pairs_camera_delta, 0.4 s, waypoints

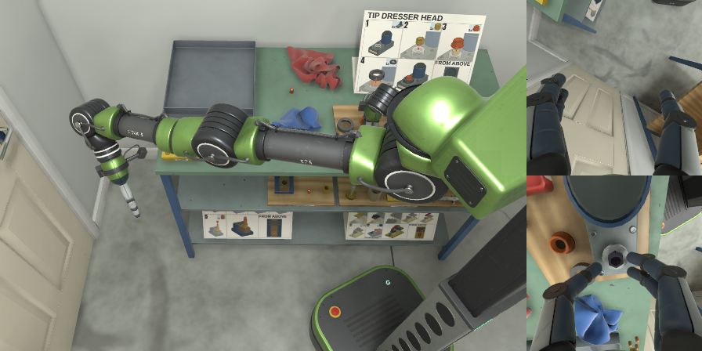R 348 -154 1587, 0 55 83, -1 83 -55, 34, tips 0 -26 145, 12 25 147, -12 25 146. L -360 37 1243, 0 52 85, 47 75 -46, 126, tips 0 75 145, 12 -74 147, -12 -74 147. Base. Camera 1369, 0 -52 -85

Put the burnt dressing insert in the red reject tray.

R: position x=+0 y=+8 z=+13 rotation rx=+0.1 ry=-0.2 rz=-0.4 grip=+1 thumb thumb_x=+0 thumb_y=+1 thumb_z=+0 index index_x=+0 index_y=-1 index_z=+0 middle middle_x=+0 middle_y=-1 middle_z=+0 | L: position x=+0 y=+0 z=+0 | base forward=+0 left=+0 turn_left=+0.0
